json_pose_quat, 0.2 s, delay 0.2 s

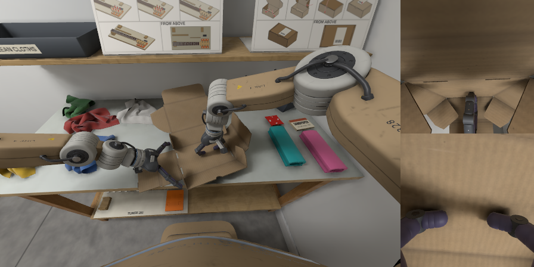R 435 -61 802, 7 4 -100, -39 92 1, 40, tips 0 -28 130, 0 28 131. L 381 83 807, 22 -70 -68, 95 30 0, 126, tips 0 101 126, 0 -102 129. Base. Head -3 49. Camera 104 -2 1307, 66 -3 -75, -5 -100 0
{"right": {"position": [0.435, -0.061, 0.802], "rotation": [0.039, -0.200, 0.979, 0.014], "gripper": 0.040, "thumb": [0.000, -0.028, 0.130], "index": [0.000, 0.028, 0.131]}, "left": {"position": [0.381, 0.083, 0.807], "rotation": [0.321, 0.544, 0.739, -0.236], "gripper": 0.126, "thumb": [0.000, 0.101, 0.126], "index": [0.000, -0.102, 0.129]}, "base": [0.000, 0.000, 0.000], "head": [-0.051, 0.852]}

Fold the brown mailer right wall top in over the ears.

{"right": {"position": [0.434, -0.060, 0.796], "rotation": [0.038, -0.200, 0.979, 0.016], "gripper": 0.041, "thumb": [0.000, -0.028, 0.132], "index": [0.000, 0.029, 0.133]}, "left": {"position": [0.388, 0.059, 0.805], "rotation": [0.320, 0.544, 0.739, -0.236], "thumb": [0.000, 0.099, 0.127], "index": [0.000, -0.100, 0.131]}}
